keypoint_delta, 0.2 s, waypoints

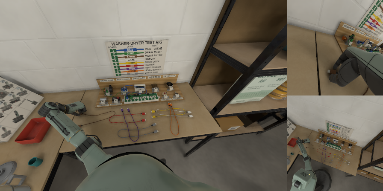R -528 676 457, -12 99 7, 51 0 86, 13, tips 19 34 149, 20 78 150, 8 54 79, -13 50 73. Base. Head -17 46. Camera 1516, 0 72 70, 100 0 0

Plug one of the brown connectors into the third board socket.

R499493501504500502499500494t500499500i500500500m500498508r500498506 B500500500
